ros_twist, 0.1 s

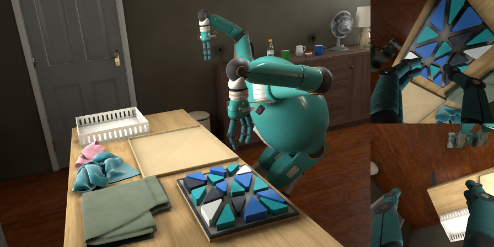R 299 -400 1093, 0 0 -100, 0 100 0, 126, tips 0 -75 146, 12 74 147, -12 74 147. L 279 614 946, 0 0 -100, 64 77 1, 43, tips 0 30 145, 12 -29 147, -12 -30 146. Base. Camera 436 1580 1361, 1 -94 -33, -100 2 -9

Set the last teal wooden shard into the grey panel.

finished: true
